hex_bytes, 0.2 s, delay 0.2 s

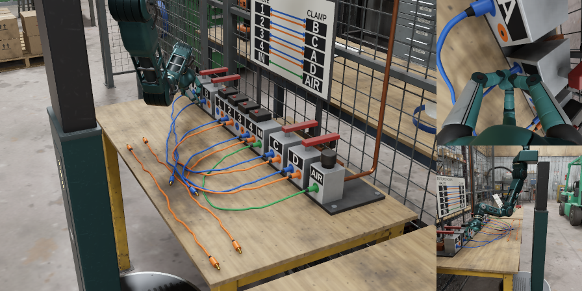R -93 722 1901, 44 86 27, 82 -26 -51, 3, tips 0 -5 150, -10 -6 132, -11 6 151. Base. Camera 1605, -1 44 90, 100 2 0

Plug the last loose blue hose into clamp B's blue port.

7F27F87FA800800800F91800800800800800800800800800800800800
